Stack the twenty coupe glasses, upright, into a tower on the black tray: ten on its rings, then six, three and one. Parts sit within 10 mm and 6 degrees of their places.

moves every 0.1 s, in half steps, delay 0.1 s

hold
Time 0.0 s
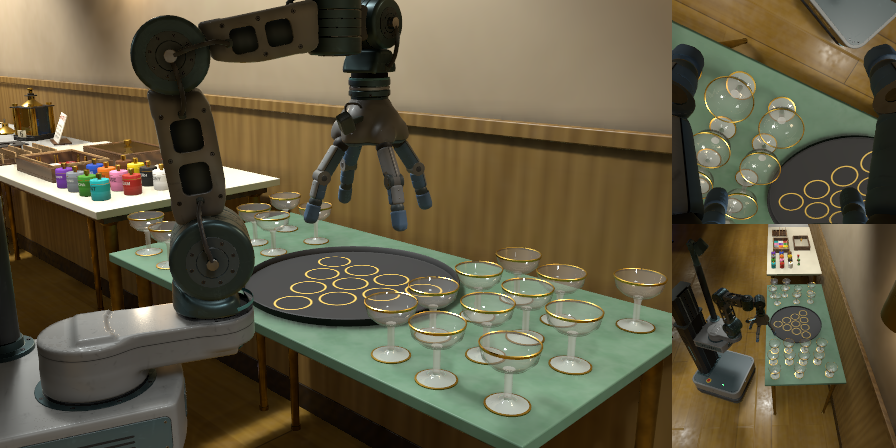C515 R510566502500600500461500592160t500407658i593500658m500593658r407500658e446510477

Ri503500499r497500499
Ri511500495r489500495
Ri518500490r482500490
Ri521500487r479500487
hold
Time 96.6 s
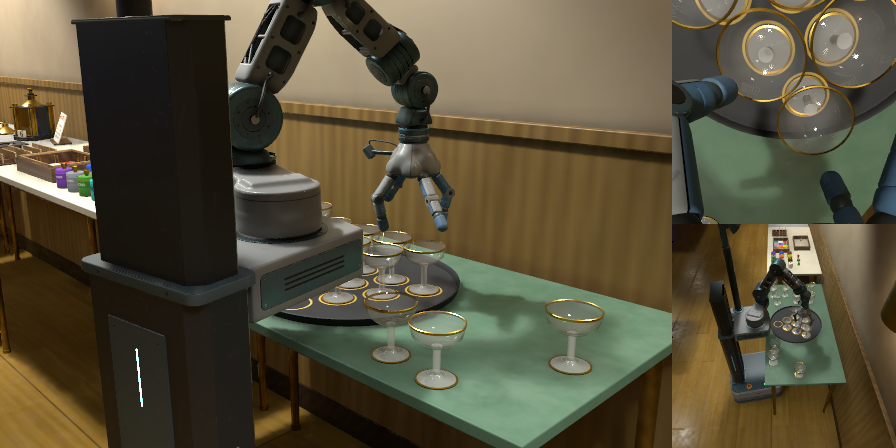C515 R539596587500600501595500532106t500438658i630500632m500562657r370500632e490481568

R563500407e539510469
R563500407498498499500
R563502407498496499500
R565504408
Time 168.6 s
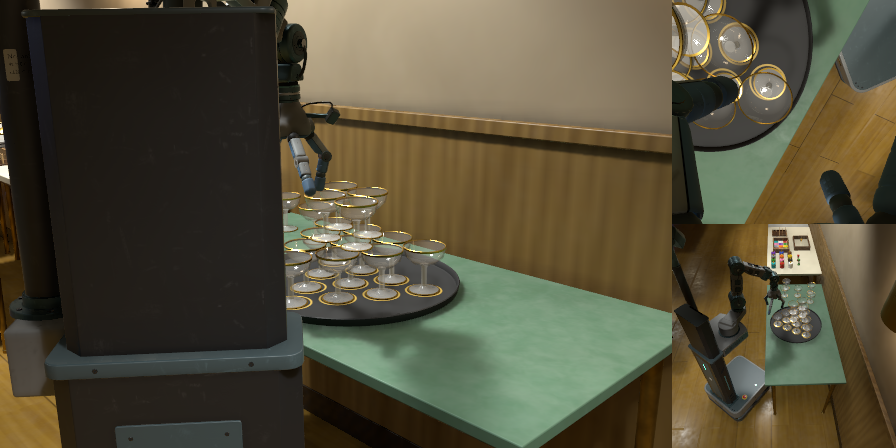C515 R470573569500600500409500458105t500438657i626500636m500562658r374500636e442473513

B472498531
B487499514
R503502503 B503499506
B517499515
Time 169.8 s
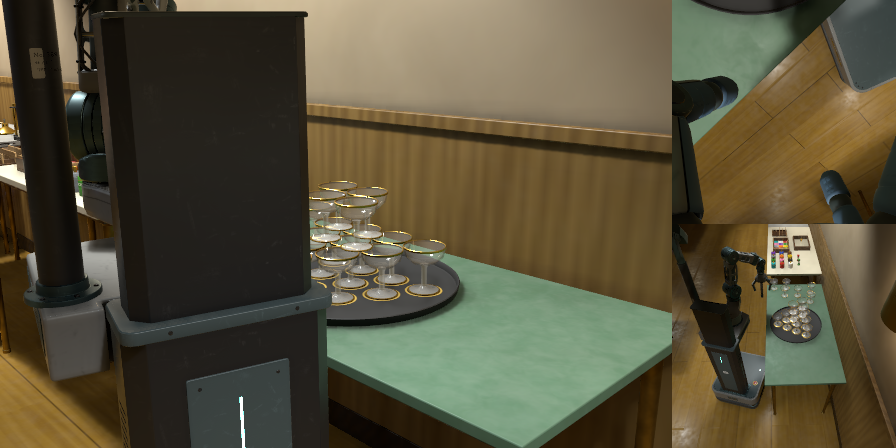C515 R409574600500600500433500426105t500438657i626500636m500562658r374500636e406473537

B546503553
B535502541
B523501526
R504498500 B511501509
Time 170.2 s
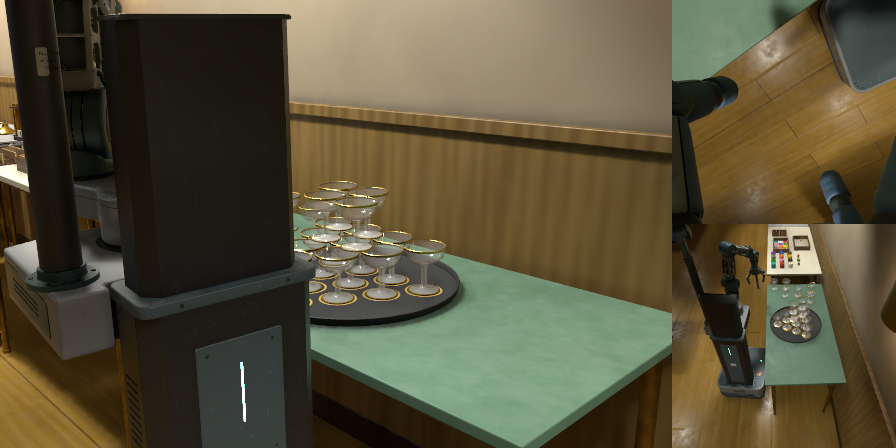C515 R385574608500600500443500418105t500438657i626500636m500562658r374500636e390473545

B507501495
B513500482
B524500469
R500502504 B535499458
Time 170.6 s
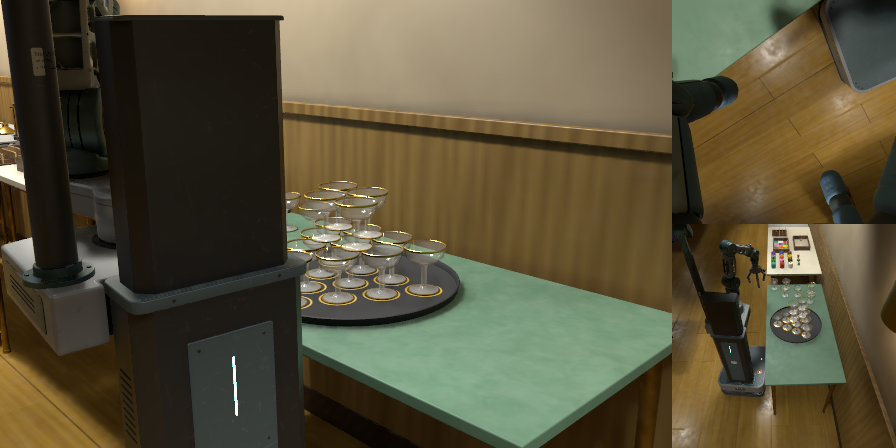C515 R386573615500600501440501420105t500438657i626500636m500562658r374500636e389473552

B544498448
B551498439
R501502503 B557497434
B563496427
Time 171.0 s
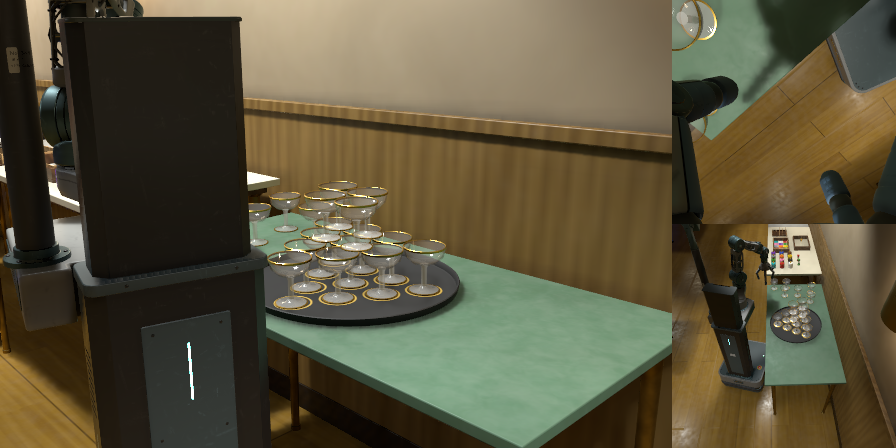C515 R396573639500600501427501432105t500438657i626500636m500562658r374500636e387473577

B566495423
B567495423
B566495425
B563496428
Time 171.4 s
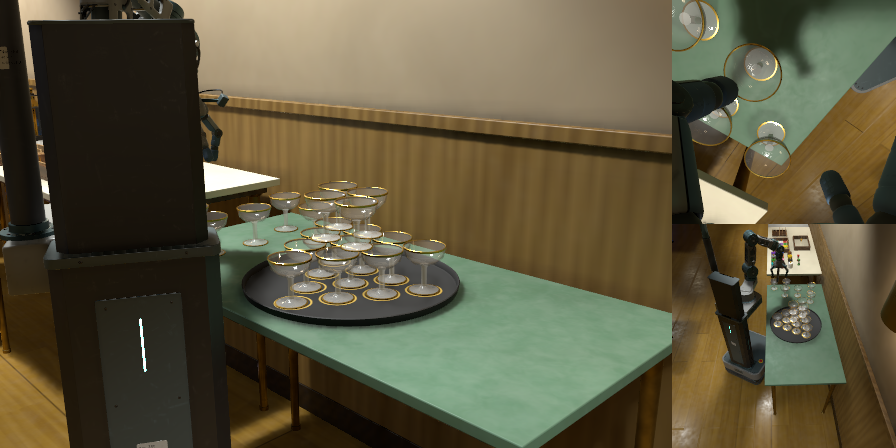C515 R415573669500600500413500451105t500438657i626500636m500562658r374500636e392473611

B559496433
B553497439
B546497448
B538498458
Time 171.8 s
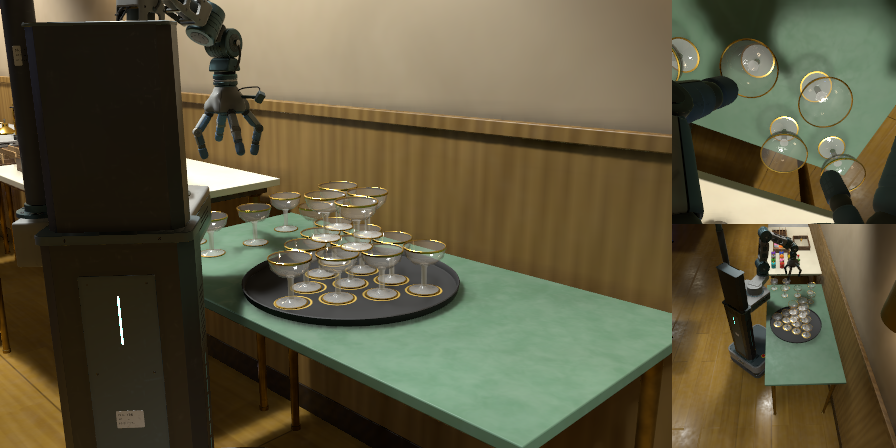C515 R435574690500600500405500469105t500438657i626500636m500562658r374500636e401473637

B528498469
B517499482
R497498497 B507499494
R496498498
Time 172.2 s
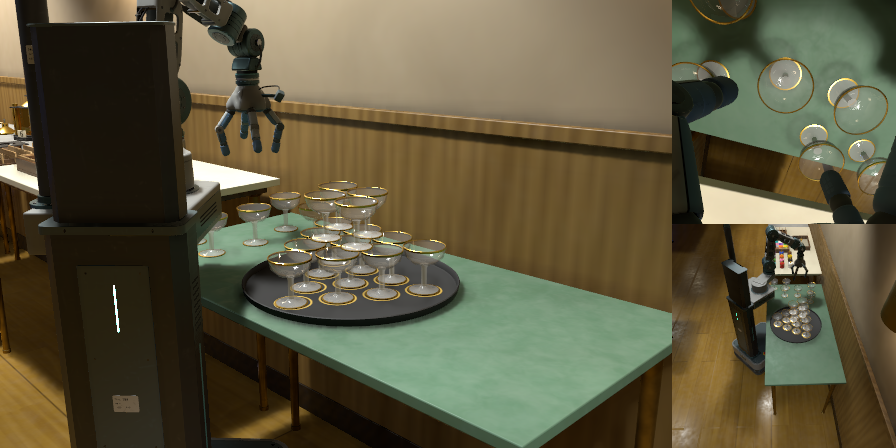C515 R443574696500600500403500475105t500438657i626500636m500562658r374500636e406473645

hold
hold
hold
R492506492 B500500500
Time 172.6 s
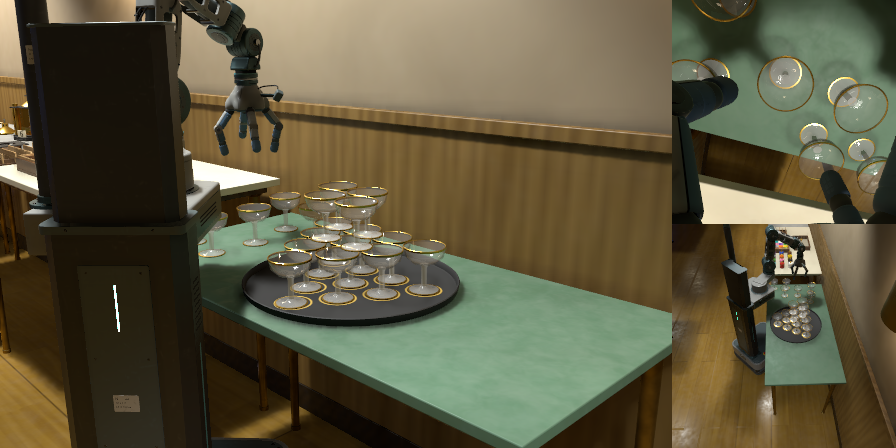C515 R442574696500600500403500474105t500438657i626500636m500562658r374500636e405473645

R485514485500504500500
R472526473500514500500
R460538461499524502500
R451548453500530500500
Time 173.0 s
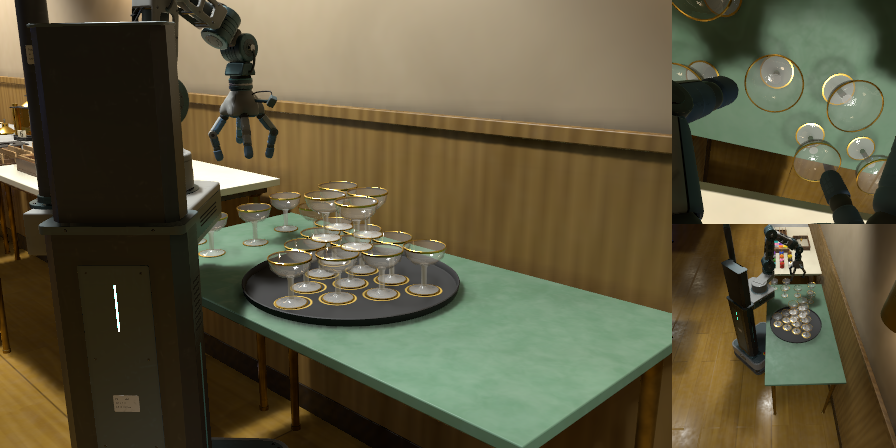C515 R437579691500600500401500484105t500438657i626500636m500562658r374500636e402472643

R448554449500534500500e465500490
R448558449500536500500e463502500
R446560449498536499500e468506504
R451558453498532499500e477508503
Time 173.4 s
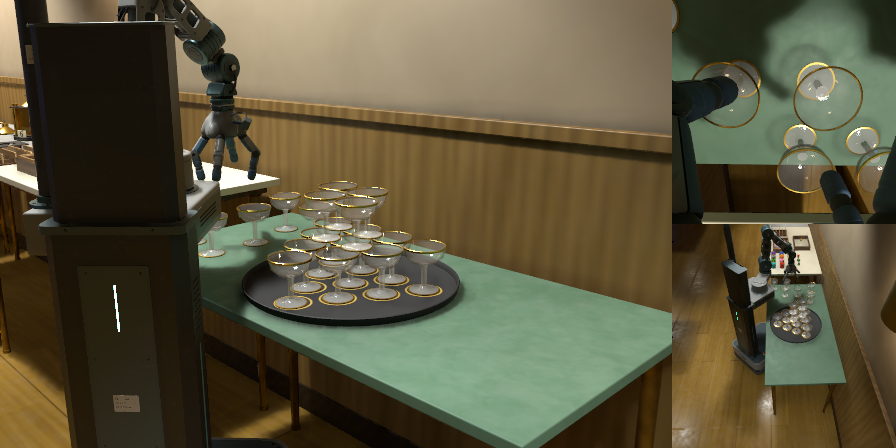C515 R426591680500600500400500510105t500438657i626500636m500562658r374500636e395473642

R457552458500526500500e485510504
R468540469500516500500e491510505
R479526478
hold
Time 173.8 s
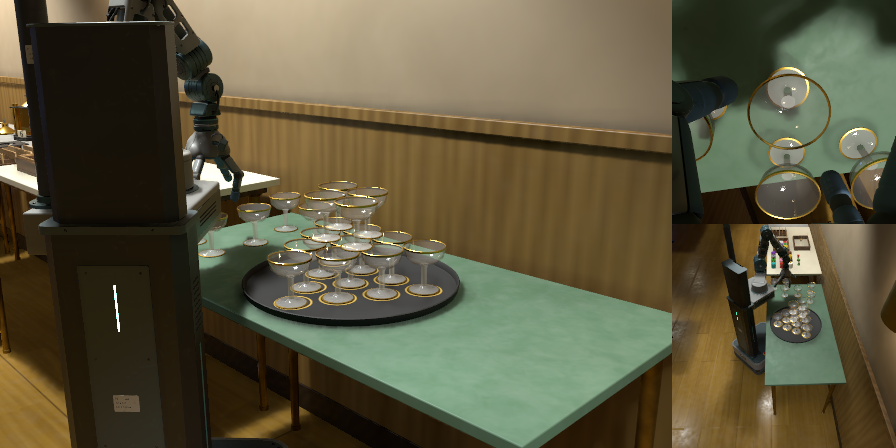C515 R418600673500600500403500523105t500438657i626500636m500562658r374500636e393474643

R499502497
R500500500500500500500
hold
R500502500
R500518500
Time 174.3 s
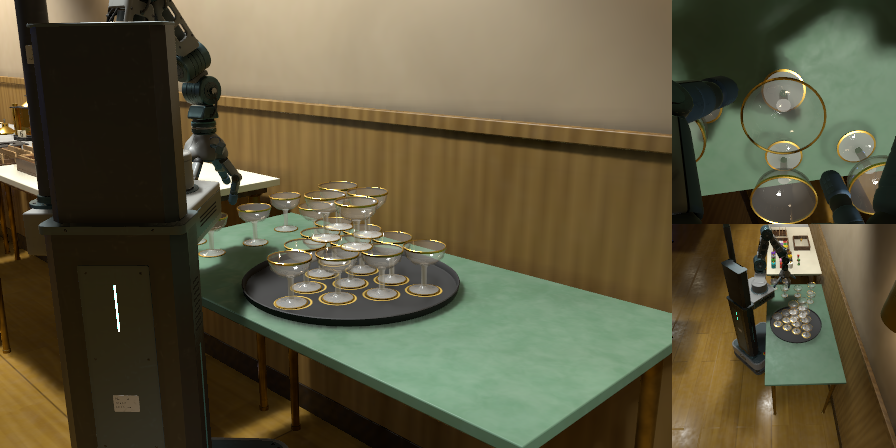C515 R418601673500600500403500523105t500438657i626500636m500562658r374500636e393475643

R500536500e519518526
R500546500e521524528
R500542500e519526526
R500532500e514520519
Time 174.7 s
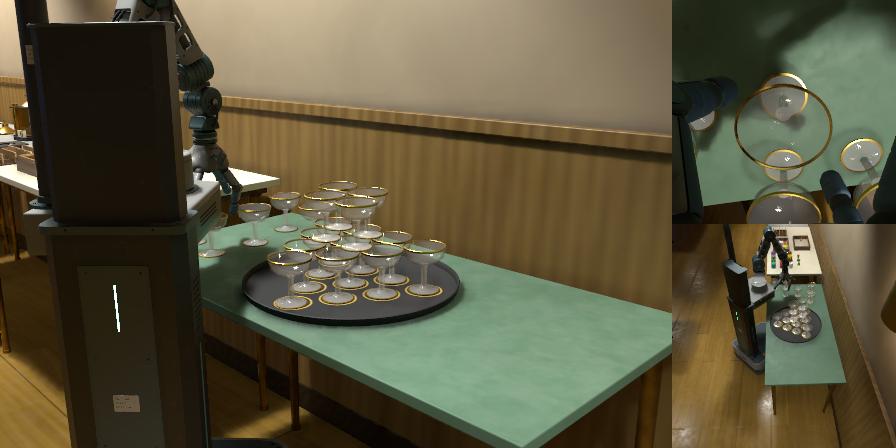C515 R418609673500600500403500522105t500438657i626500636m500562658r374500636e398479649

R500520500e507514509
R500508500
hold
hold
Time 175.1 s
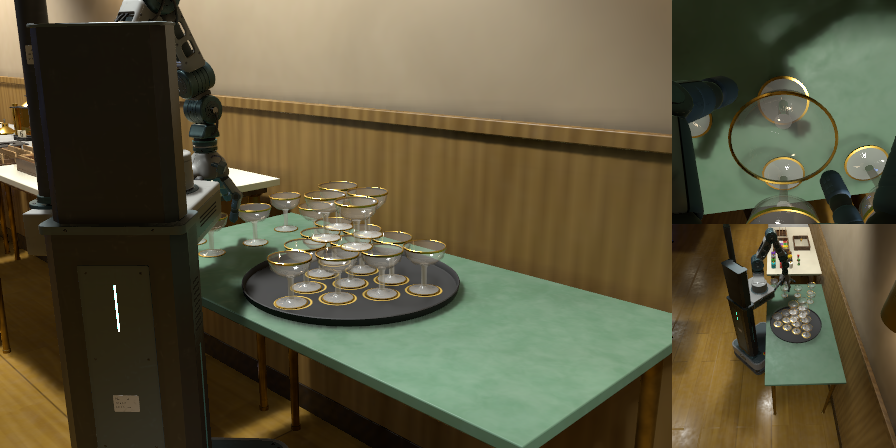C515 R418612673500600500403500522105t500438657i626500636m500562658r374500636e399481650

R500500500
Rt500511500m500492500
hold
Rt500508500m500492500
Rm500492500
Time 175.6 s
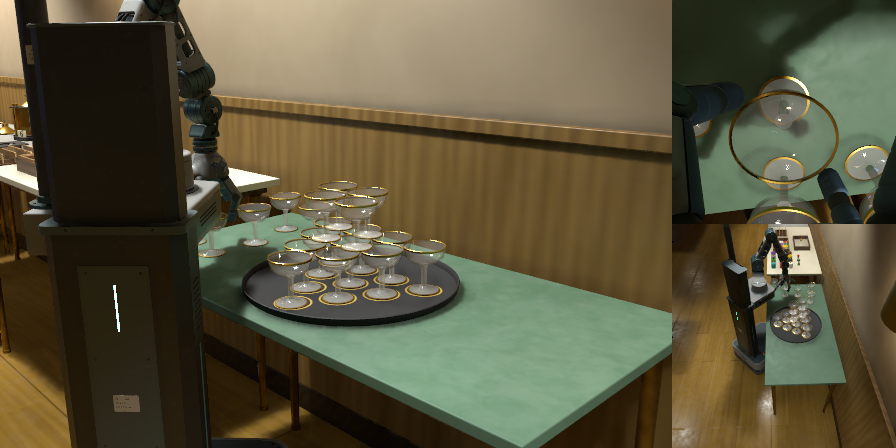C515 R418612673500600500403500522090t500447658i626500636m500556658r374500636e399481650

Rt500502500m500493500
Rm500494500
Rt500503500m500493499
Rm500492499
Rt500504499
Rm500492499
